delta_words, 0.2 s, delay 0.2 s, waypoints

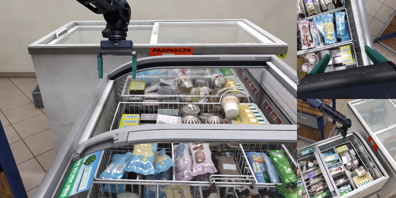R -120 335 826, -2 91 -42, -100 0 5, 110. Camera 941, -1 47 88, 100 2 0

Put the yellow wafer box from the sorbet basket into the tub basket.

done
